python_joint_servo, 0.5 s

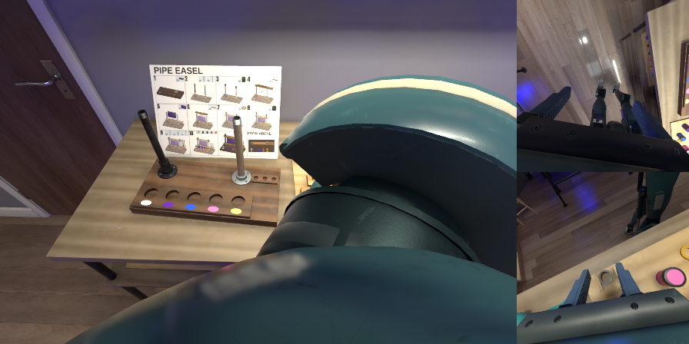R joints 81 132 -138 66 -60 83 -8, -181 -567 85, -18 59 -79, 95 30 0, 46. L joints 105 49 -85 118 -74 99 -109, 376 180 337, 0 0 -100, 0 -100 0, 110. Torso joints 497. Base. Head -56 48. Camera 73 -65 583, 37 -55 -74, -83 -56 0
right.servo_j([1.405, 2.310, -2.407, 1.160, -1.056, 1.450, -0.146])
right.gripper.move(0.046)
left.servo_j([1.833, 0.862, -1.488, 2.060, -1.285, 1.736, -1.911])
left.gripper.move(0.110)
torso.move(0.497)
base.move(0.000, 0.000, 0.000)
head.move(-0.976, 0.840)

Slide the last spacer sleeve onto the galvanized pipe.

right.servo_j([1.438, 2.299, -2.436, 1.134, -1.058, 1.446, -0.152])
